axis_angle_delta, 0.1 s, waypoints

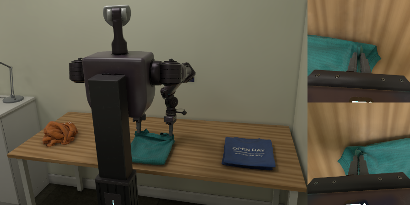R 521 -111 77, -19 0 -98, -98 0 19, 3. L 523 106 78, -18 0 -98, 98 -1 -18, 8. Base. Camera -1242 -539 938, 90 27 -33, 27 -96 -5

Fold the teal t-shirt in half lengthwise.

right position: 0.8 0.0 -2.4; rotation: 0.05 -1.00 0.02 0.4; gripper: 0.0
left position: 0.7 -0.1 -2.4; rotation: 0.04 -0.99 0.13 0.2; gripper: 0.8
base: -0.1 0.0 0.0
